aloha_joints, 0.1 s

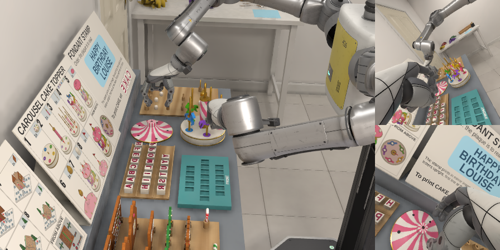R joints 92 44 -92 92 -121 64 -93, 685 -78 1017, 3 2 -100, 99 -12 2, 45, tips 14 20 134, 26 81 136, 7 80 135, -10 44 71. L joints 89 101 -111 115 -12 42 82, 489 300 1137, 9 -33 -94, -25 91 -34, 0, tips 27 -85 102, 31 -119 131, 5 -44 70, -10 -41 63. Torso joints 787. Base. Camera 560 1314 1768, 1 -86 -51, -100 -3 3
[1.552, 1.768, -1.941, 2.004, -0.214, 0.731, 1.438, 0.00, 0.027, -0.085, 0.102, 0.031, -0.119, 0.131, 0.005, -0.044, 0.070, -0.010, -0.041, 0.063, 1.602, 0.774, -1.600, 1.609, -2.117, 1.117, -1.631, 0.43, 0.014, 0.020, 0.134, 0.026, 0.081, 0.136, 0.007, 0.080, 0.135, -0.010, 0.044, 0.071, 0.787, 0.000, 0.000, 0.000]

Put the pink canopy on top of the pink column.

[1.552, 1.769, -1.941, 2.005, -0.214, 0.731, 1.438, 0.00, 0.027, -0.085, 0.102, 0.031, -0.119, 0.131, 0.005, -0.043, 0.070, -0.010, -0.041, 0.063, 1.552, 0.700, -1.620, 1.489, -2.132, 1.084, -1.667, 0.38, 0.014, 0.023, 0.134, 0.026, 0.080, 0.135, 0.007, 0.079, 0.135, -0.010, 0.044, 0.071, 0.787, 0.000, 0.000, 0.000]
